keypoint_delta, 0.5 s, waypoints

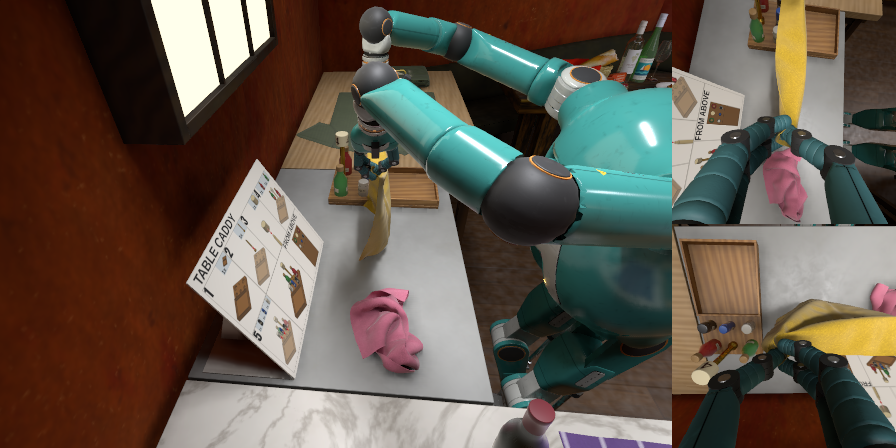R 82 410 936, 1 100 -1, -6 -1 -100, 0, tips 0 -9 145, 12 1 147, -12 0 147. L 65 405 708, 5 89 46, 100 -2 -7, 0, tips 0 5 145, 12 0 146, -12 -4 148. Base. Camera 711, -2 61 79, 100 4 0

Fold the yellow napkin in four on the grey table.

R500493504503499501501499501t500516492i500488494m500489494 L492497500501498502501498503t500486493i500511495m500515493 B500500500
